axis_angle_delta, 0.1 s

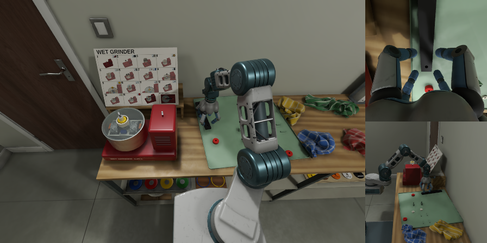R 603 14 52, 0 0 -100, -54 -84 0, 65, tips 0 -42 158, 43 0 158, 0 42 158, -43 0 157. Base. Camera 15 163 775, 62 0 -79, -1 -100 0

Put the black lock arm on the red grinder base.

position: 0.3 0.0 -1.4; rotation: -0.43 0.48 -0.76 0.7; thumb: 0.0 0.0 0.0; index: 0.0 0.0 0.0; middle: 0.0 0.0 0.0; ring: 0.0 0.0 0.0
base: 0.0 0.0 0.0
